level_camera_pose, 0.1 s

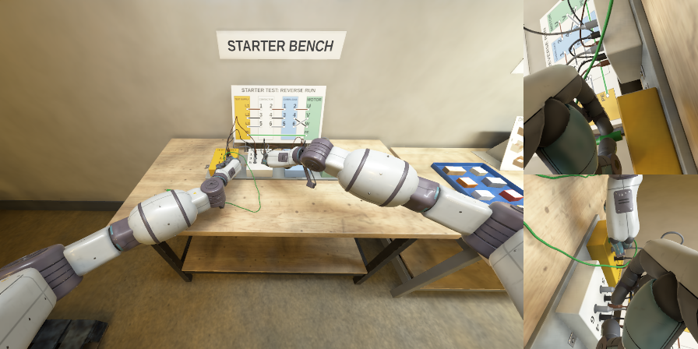R 68 495 608, 3 69 73, -99 -6 10, 11, tips 25 36 133, 26 80 135, 8 54 93. L -182 536 666, -49 24 84, -82 18 -54, 0, tips 24 -46 133, 27 -70 135, 9 -56 79. Base. Head 0 43. Camera 623, 0 68 73, 100 0 0
R517624402503569573401494510011t500500500i500500500m500500500 L455634417451524584418518446000t500500500i500500500m500500500 B500500500 E500500

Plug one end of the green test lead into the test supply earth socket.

R517624402503569572401494510011m500500501 L455638416451525584418519446000t506478488i505521485m500500499 E501500
